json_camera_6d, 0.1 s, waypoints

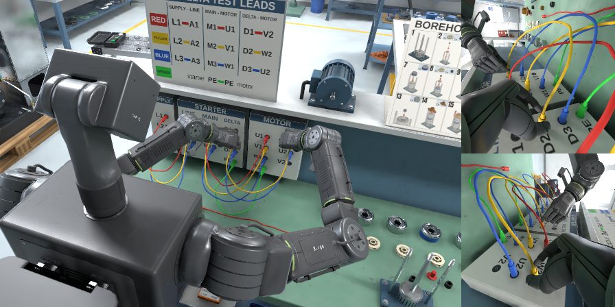R 192 -20 1150, 22 14 97, -95 -21 24, 9, tips 13 24 104, 13 54 105, 5 36 61, -9 34 53, -18 33 48. L 6 -25 1224, 21 14 97, -95 -21 24, 9, tips 13 -24 104, 13 -55 105, 6 -37 60, -8 -34 52, -18 -34 47. Base. Camera 889, 2 -79 -61
{"right": {"position": [0.192, -0.020, 1.150], "rotation": [-0.234, 0.968, -0.084, -0.948, -0.208, 0.242], "gripper": 0.009, "thumb": [0.013, 0.024, 0.104], "index": [0.013, 0.054, 0.105], "middle": [0.005, 0.036, 0.061], "ring": [-0.009, 0.034, 0.053], "little": [-0.018, 0.033, 0.048]}, "left": {"position": [0.006, -0.025, 1.224], "rotation": [-0.240, 0.967, -0.084, -0.947, -0.214, 0.239], "gripper": 0.009, "thumb": [0.013, -0.024, 0.104], "index": [0.013, -0.055, 0.105], "middle": [0.006, -0.037, 0.060], "ring": [-0.008, -0.034, 0.052], "little": [-0.018, -0.034, 0.047]}, "base": [0.000, 0.000, 0.000]}

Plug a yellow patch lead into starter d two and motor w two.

{"right": {"position": [0.190, -0.021, 1.130], "rotation": [-0.232, 0.969, -0.089, -0.949, -0.205, 0.240], "gripper": 0.013, "thumb": [0.013, 0.021, 0.105], "index": [0.013, 0.058, 0.105], "middle": [0.005, 0.036, 0.061], "ring": [-0.009, 0.034, 0.054], "little": [-0.018, 0.033, 0.048]}, "left": {"position": [-0.001, -0.028, 1.206], "rotation": [-0.237, 0.968, -0.083, -0.948, -0.212, 0.237], "gripper": 0.012, "thumb": [0.013, -0.022, 0.104], "index": [0.013, -0.056, 0.105], "middle": [0.006, -0.036, 0.062], "ring": [-0.008, -0.034, 0.053], "little": [-0.018, -0.033, 0.048]}, "base": [-0.001, 0.000, -0.001]}
